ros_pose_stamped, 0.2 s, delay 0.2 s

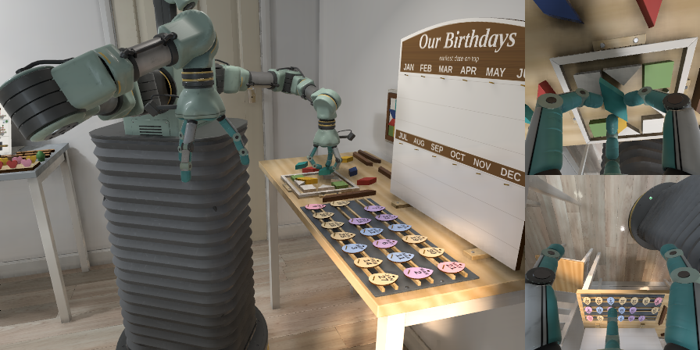R 276 -354 257, 0 0 -100, 0 100 0, 142, tips 0 -82 147, 71 41 147, -71 41 147. L 435 305 52, 0 0 -100, 78 -62 0, 32, tips 0 26 133, 19 -12 132, -19 -12 132. Base. Camera 604 -1030 468, -28 91 -31, 96 28 -4
right_pose: {position: {x: 0.2758, y: -0.3537, z: 0.2573}, orientation: {x: 0.000, y: -1.000, z: -0.001, w: 0.001}}
right_gripper: {position: 0.1421}
right_thumb: {thumb_x: 0.0000, thumb_y: -0.0818, thumb_z: 0.1467}
right_index: {index_x: 0.0707, index_y: 0.0408, index_z: 0.1467}
right_middle: {middle_x: -0.0707, middle_y: 0.0408, middle_z: 0.1467}
left_pose: {position: {x: 0.4354, y: 0.3054, z: 0.0515}, orientation: {x: -0.900, y: -0.436, z: 0.000, w: 0.001}}
left_gripper: {position: 0.0316}
left_thumb: {thumb_x: 0.0000, thumb_y: 0.0260, thumb_z: 0.1330}
left_index: {index_x: 0.0194, index_y: -0.0119, index_z: 0.1322}
left_middle: {middle_x: -0.0193, middle_y: -0.0118, middle_z: 0.1319}
base: {forward: 0.0000, left: 0.0000, turn_left: 0.000}

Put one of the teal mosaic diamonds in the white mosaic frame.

right_pose: {position: {x: 0.2757, y: -0.3533, z: 0.2575}, orientation: {x: 0.000, y: -1.000, z: 0.000, w: 0.001}}
left_pose: {position: {x: 0.4359, y: 0.3032, z: 0.0457}, orientation: {x: -0.900, y: -0.436, z: 0.000, w: 0.000}}
left_gripper: {position: 0.0167}
left_thumb: {thumb_x: 0.0000, thumb_y: 0.0213, thumb_z: 0.1305}
left_index: {index_x: 0.0184, index_y: -0.0079, index_z: 0.1311}
left_middle: {middle_x: -0.0183, middle_y: -0.0078, middle_z: 0.1308}
